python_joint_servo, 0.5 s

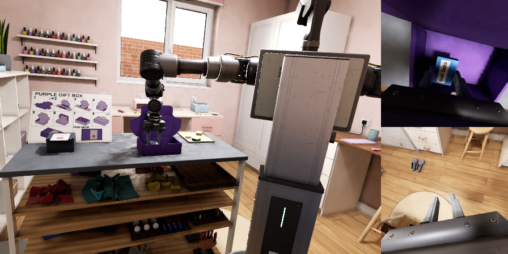R joints 92 14 -131 122 -77 -46 42, 471 -228 892, 54 -19 -82, -33 -94 1, 26. L joints 88 123 -119 106 -60 -8 114, 59 669 858, 2 1 -100, 68 -73 0, 45. Torso joints 783. Base. Camera -996 120 1238, 93 30 -23, 33 -94 9
right.servo_j([1.610, 0.252, -2.292, 2.125, -1.339, -0.794, 0.740])
right.gripper.move(0.026)
left.servo_j([1.540, 2.139, -2.085, 1.842, -1.042, -0.135, 1.983])
left.gripper.move(0.045)
torso.move(0.783)
base.move(0.000, 0.000, 0.000)

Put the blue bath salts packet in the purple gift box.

right.servo_j([1.606, 0.252, -2.291, 2.121, -1.336, -0.795, 0.736])
left.servo_j([1.621, 2.116, -2.229, 1.784, -0.967, -0.164, 1.947])
left.gripper.move(0.034)
torso.move(0.784)
